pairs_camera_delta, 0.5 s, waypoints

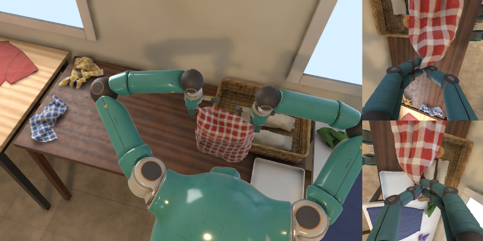R 274 7 1153, 7 32 95, 10 -95 31, 0, tips 0 -8 146, 12 4 147, -12 5 147. L 51 -48 1184, 8 32 95, -27 92 -28, 0, tips 0 6 146, 12 -6 147, -12 -5 147. Base. Camera 2050, 2 -58 -81

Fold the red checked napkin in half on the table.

R: position x=+9 y=+0 z=-3 rotation rx=+0.5 ry=+1.3 rz=+3.7 thumb thumb_x=+0 thumb_y=+7 thumb_z=-3 index index_x=+0 index_y=-4 index_z=-2 middle middle_x=+0 middle_y=-8 middle_z=-3 | L: position x=-10 y=-4 z=+0 thumb thumb_x=+0 thumb_y=-9 thumb_z=-4 index index_x=+0 index_y=+7 index_z=-3 middle middle_x=+0 middle_y=+6 middle_z=-3
